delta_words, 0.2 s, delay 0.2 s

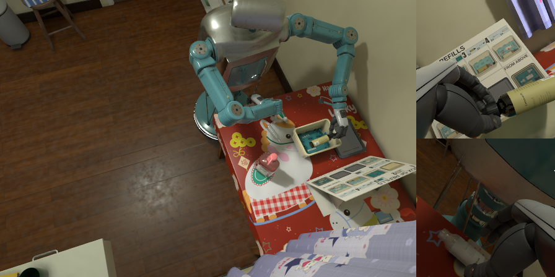R 285 1324 733, -14 99 3, -37 -8 93, 49, tips 15 15 125, 21 79 126, 4 78 125. L 680 1232 530, -9 89 -45, -33 40 85, 17, tips 15 -31 125, 21 -64 125, 4 -62 125. Base. Camera 2061, 3 93 38, 100 -3 0

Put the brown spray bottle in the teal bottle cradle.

R right 5 down 4 away 4 cw 3 tipleft 5 open 1t500499500i500500500 L right 0 tipaway 0 close 15t503482495i499513496m501505499 B500500500
